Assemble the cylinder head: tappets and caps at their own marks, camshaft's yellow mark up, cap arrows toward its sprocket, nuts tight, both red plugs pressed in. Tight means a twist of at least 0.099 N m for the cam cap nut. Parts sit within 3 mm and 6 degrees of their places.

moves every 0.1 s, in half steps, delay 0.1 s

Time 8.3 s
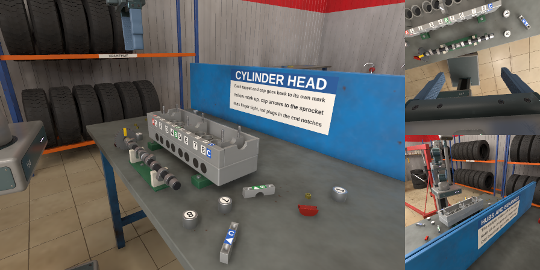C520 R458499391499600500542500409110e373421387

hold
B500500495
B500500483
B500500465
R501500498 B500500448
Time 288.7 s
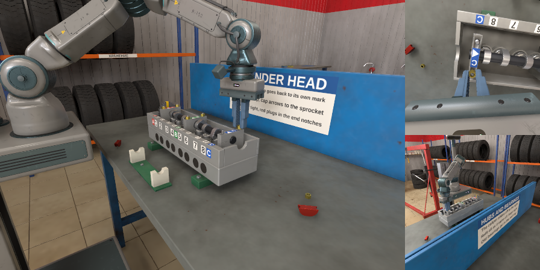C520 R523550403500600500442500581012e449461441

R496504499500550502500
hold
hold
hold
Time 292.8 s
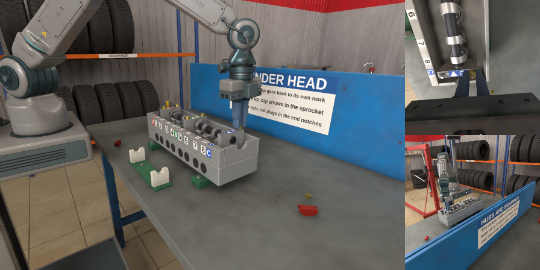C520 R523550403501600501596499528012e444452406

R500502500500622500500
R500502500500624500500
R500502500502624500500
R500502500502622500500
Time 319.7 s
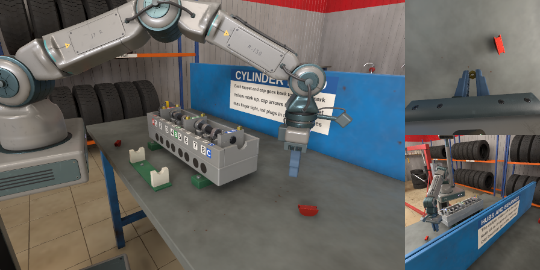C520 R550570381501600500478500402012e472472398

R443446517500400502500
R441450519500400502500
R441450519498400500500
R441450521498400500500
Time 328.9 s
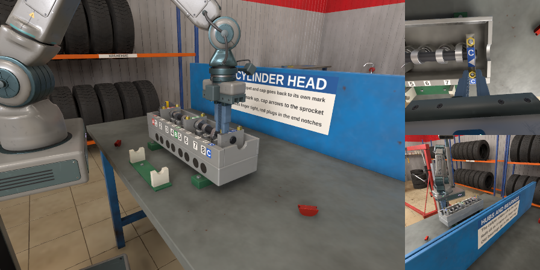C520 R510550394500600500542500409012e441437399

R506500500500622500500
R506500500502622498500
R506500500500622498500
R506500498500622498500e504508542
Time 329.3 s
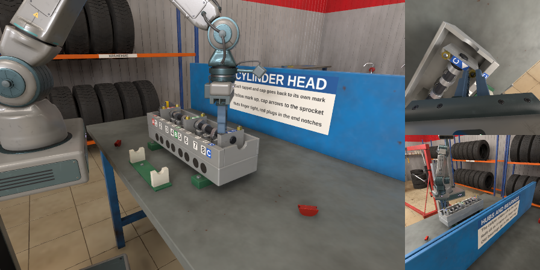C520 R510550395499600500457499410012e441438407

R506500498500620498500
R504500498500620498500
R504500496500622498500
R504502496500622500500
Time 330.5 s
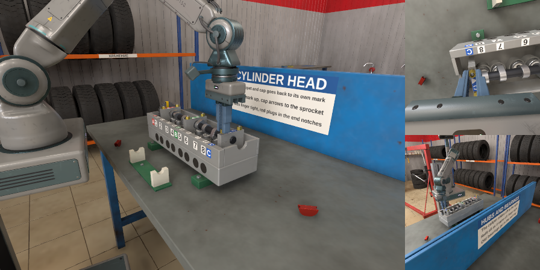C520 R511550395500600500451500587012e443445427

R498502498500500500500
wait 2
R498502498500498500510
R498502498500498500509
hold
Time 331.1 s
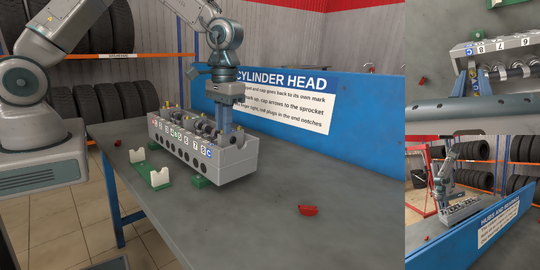C520 R511550394500600500451500587021e443445427

hold
R500500500500474500500
R500500500498428500500
R500498498498392500500
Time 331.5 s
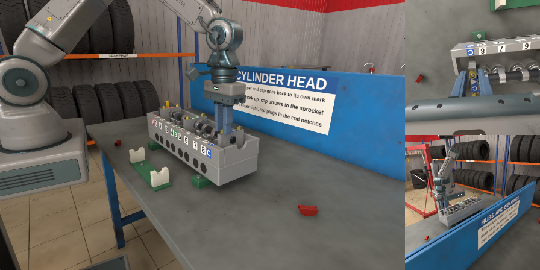C520 R511550394500600500432500573021e443444425

R500498498500380500500
R500498500500380500500
R500500500500380500500
R500500500498378500500
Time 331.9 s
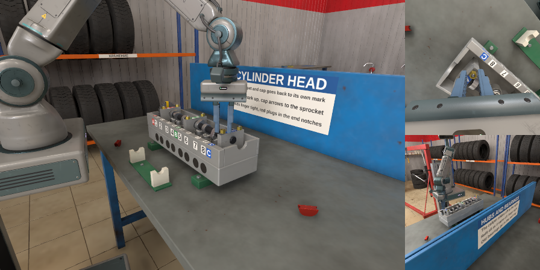C520 R510550394500600500400500496021e442440416

R502500500498378500500
R500500500500380500500
R500500500500380500500
R500498498500378500500
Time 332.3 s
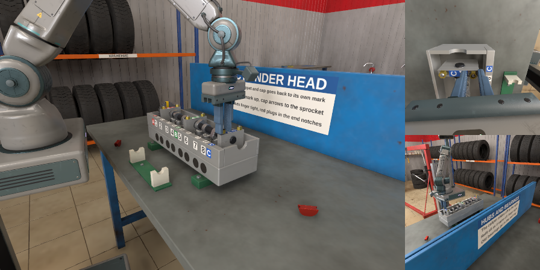C520 R511550394500600500439500421021e442438408

R500500500498378500500e497496472
R500500500498380500500
R498500500500380500500
R500498500500378500500
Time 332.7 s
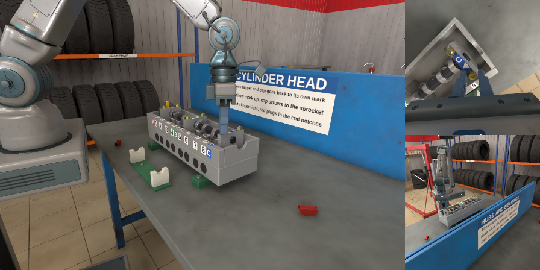C520 R511550394500600500532500405021e441437402

R500500500500378500500
R500500502498380500500
R500500500498380500500
R500500498498378500500
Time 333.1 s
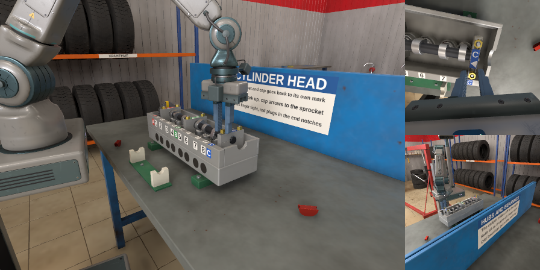C520 R511550394500600500589500454021e441437395

R500500498500378500500
R500500500500380500500
R500500500500380500500
R500500500498380500500
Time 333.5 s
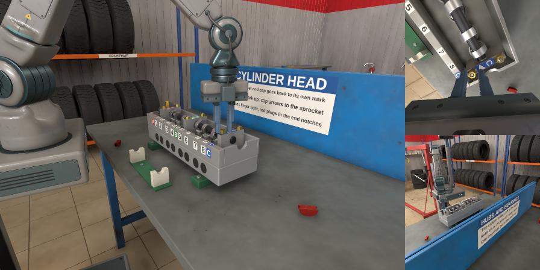C520 R511550394500600500588500548021e441437387

R500500500498378500500
R500500500500404500479
R500500500500452500500
hold
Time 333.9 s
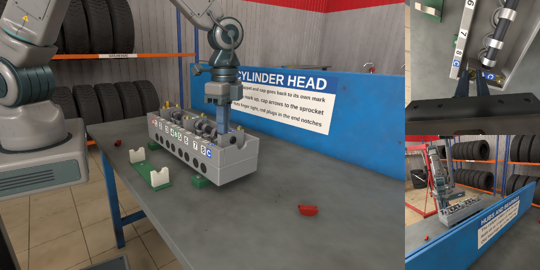C520 R511550394500600500550500586012e442438382

R500500500500500500500
R500500500502526500500
R500500500502572500500
R500500500500608500500
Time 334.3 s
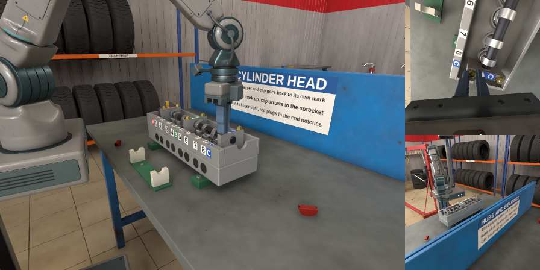C520 R511550394500600501568500573012e441437384

R500500500500620500500
R500500502500622500500
R502500502502622500500
R502500502502620500500
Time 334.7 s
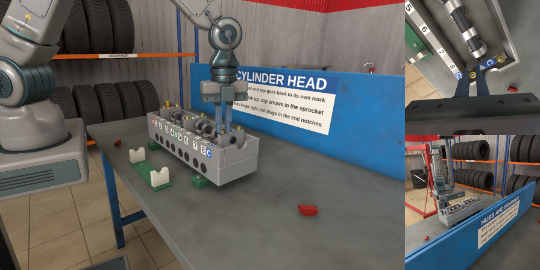C520 R510550394500600500599500484012e441437391

R502500502500620500500
R504500502500622500500
R504500502500622498500
R504500500502620498500e502502540
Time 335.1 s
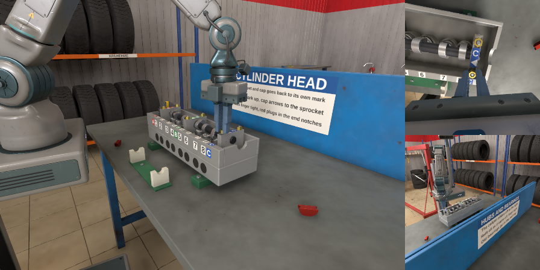C520 R510550394500600500560500420012e441437398

R504500500502620498500
R504500500500622498500
R506500500500622500500
R506500500500622500500
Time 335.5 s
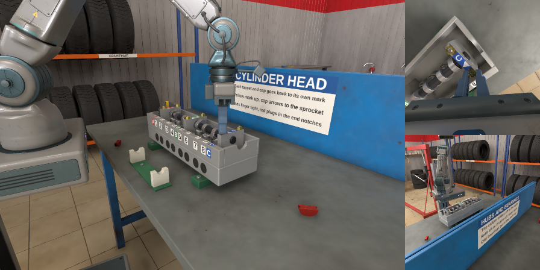C520 R510550394499600500478500402012e442437406

R504500498500622498500
R504502498500622498500
R504502498500620498500
R504502498500620498500
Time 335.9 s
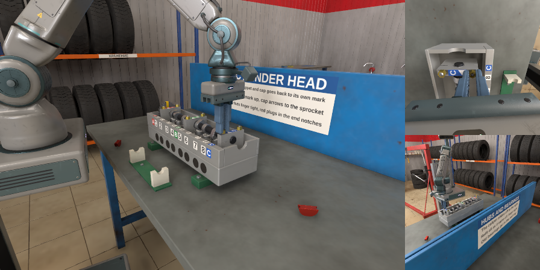C520 R510550395499600500411499454012e442439413

R502502498500622500500
R502502498500622500500
R502502496500622500500
R500502496500622500500
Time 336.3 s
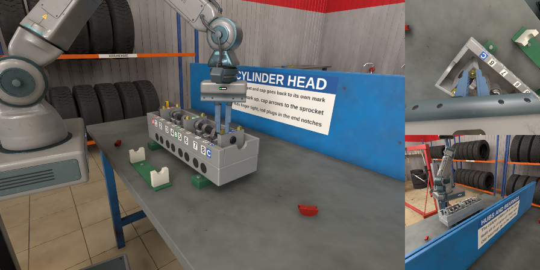C520 R511550395499600500408499539012e443442421

R500502498500622500500
R500502498500594500500
R500502498500548500500
hold
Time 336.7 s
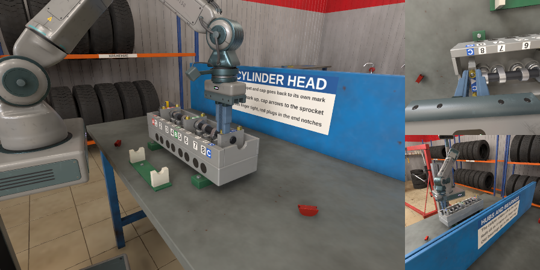C520 R511550395500600500450500586012e443445428

hold
R498502498500500500510
R498502498500500500509
hold
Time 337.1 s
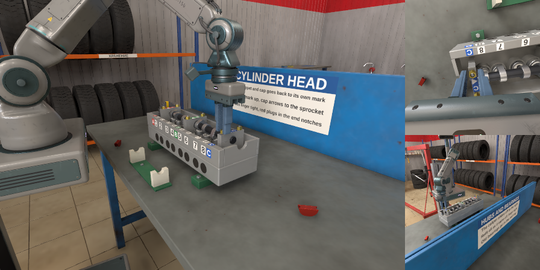C520 R511550394500600500451500587021e443446428

hold
R500500500500492500500
R500500500500452500500
R500500500500408500500
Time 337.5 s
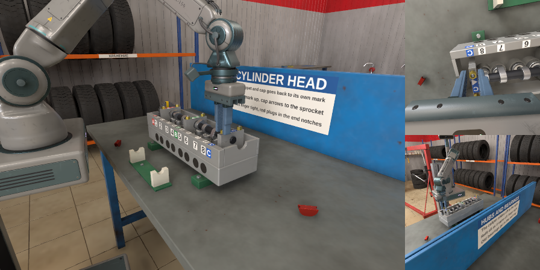C520 R511550394500600500440500580021e443445426

R500498500498384500500
R500498500498378500500
R502500500500378500500
R502500498500378500500
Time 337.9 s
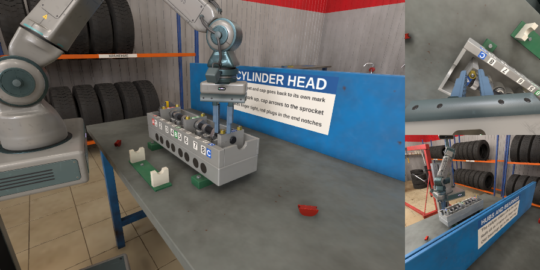C520 R511550394500600500400500496021e442441418

R500500498500378500500
R498498502500380500500
R498498500500380500500
R502500500498380500500
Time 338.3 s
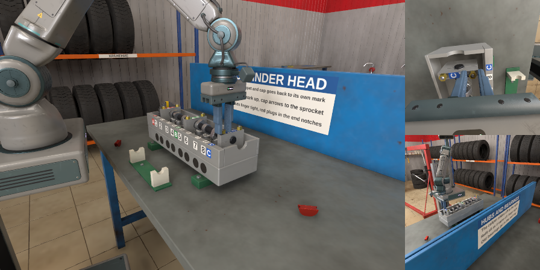C520 R511550394500600500439500421021e442438409

R502500500498378500500
R500500500500378500500
R498498498500380500500
R500500498500380500500
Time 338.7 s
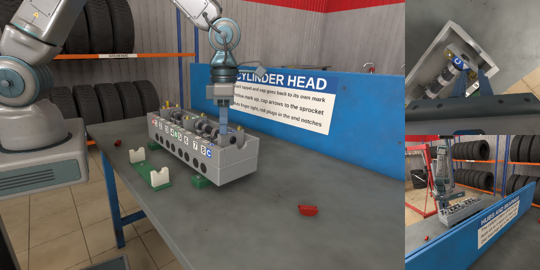C520 R511550394500600500511500401021e441437402

R500500502498378500500e499498474
R500500500498378500500
R500500500500380500500
R500500500500380500500
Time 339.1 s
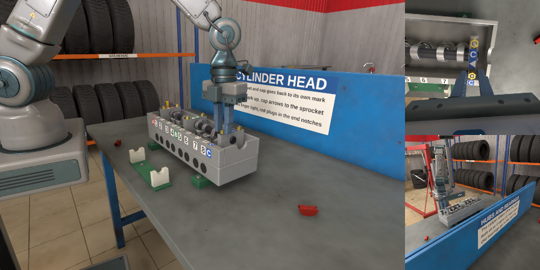C520 R511550394500600500583500444021e441437395

R500500500500378500500
R500500500498378500500
R500500500498380500500
R500500500500380500500
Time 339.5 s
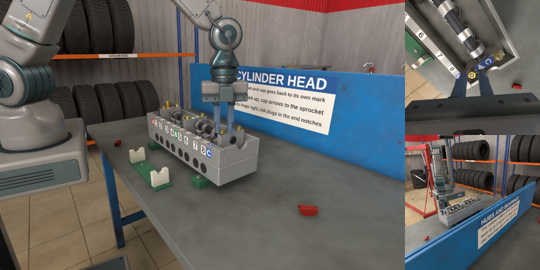C520 R511550394500600500596500528021e442437388

R500500500500380500500
R500500498500386500479
R500500500500426500500
hold
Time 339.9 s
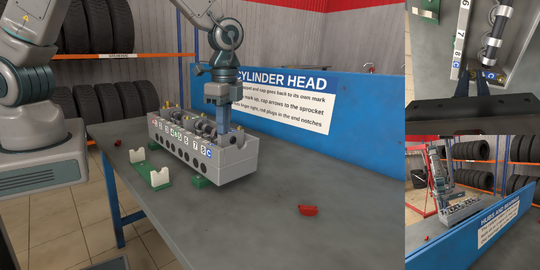C520 R511550394500600500552500586012e442438382

hold
R500500500500508500500
R500500500500548500500
R500500500500594500500
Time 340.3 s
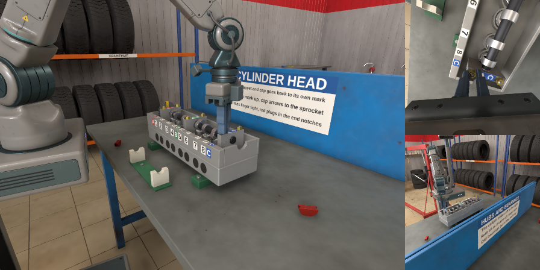C520 R511550394500600500561500579012e442438383

R500500502500616500500
R500500502500620500500
R500500502502622500500
R502500502502622498500
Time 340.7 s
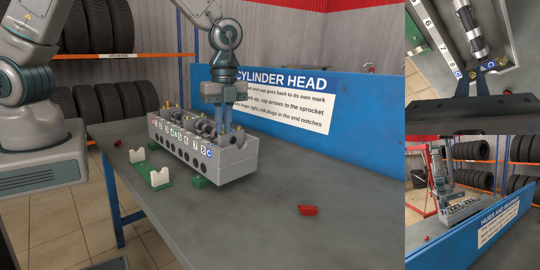C520 R510550394500600500600500506012e441437390

R502500502502620498500
R504500502500620500500
R504500502500622500500
R504500502502622498500
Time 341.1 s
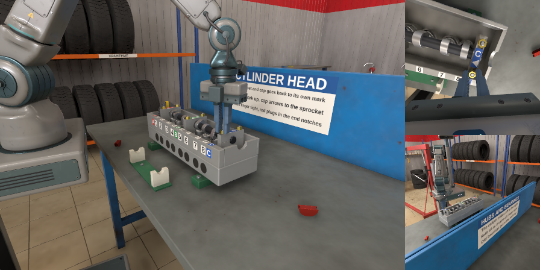C520 R510550394499600500560500420012e441437397

R506500502502622498500
R506500500500622498500e502506542
R506500500500622498500
R506500500500620498500
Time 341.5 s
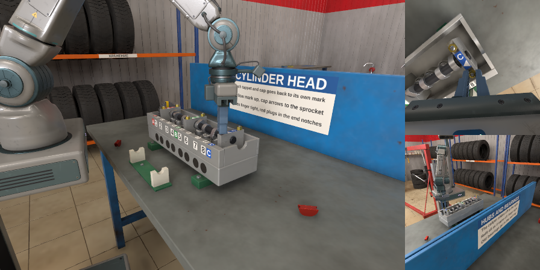C520 R510550394499600500488500401012e441437405

R506500498500620498500
R506500498502622498500
R506502498502622498500
R504502498500622500500
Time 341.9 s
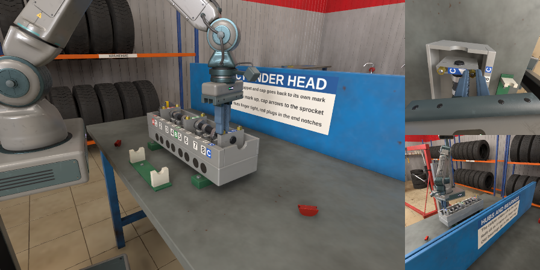C520 R510550395499600500417500445012e442439412

R504502496500622500500
R502502496500622500500
R502502496500620500500
R502502496500620500500
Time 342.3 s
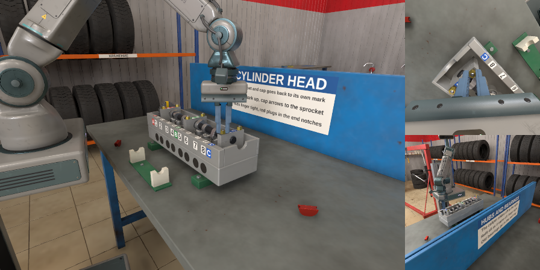C520 R511550395500600501408499538012e443442420

R500502496500622500500
R500502496500614500500e505524548
R498502498498574500500
R498502498
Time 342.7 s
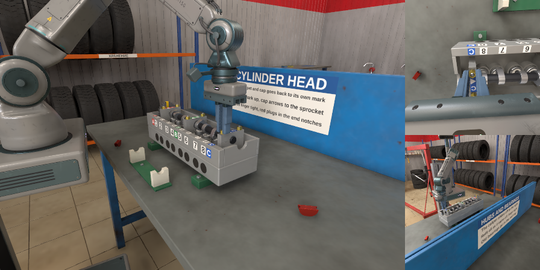C520 R511550395500600501449500586012e443446428

hold
R498502498500500502500
hold
hold
R498502498500500500510
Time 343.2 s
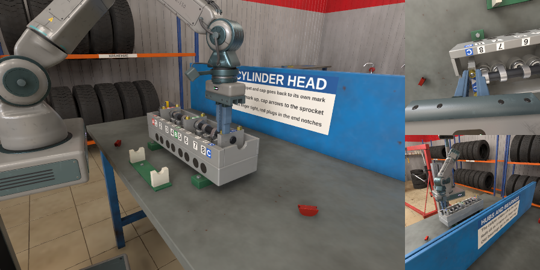C520 R511550395500600500451500587017e443446428

R498502498500500500509
R500500498500490500500
R500500500500450500500
R500500500498408500500
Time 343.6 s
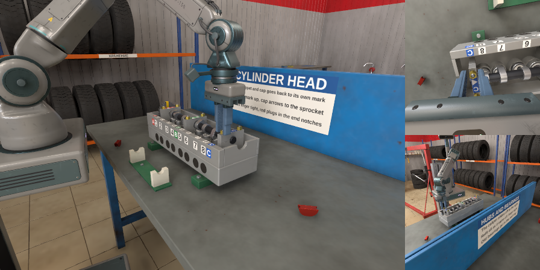C520 R511551394500600500432500573021e443445427

R500498500498384500500
R500498500500378500500
R500498500500378500500
R500500498500380500500
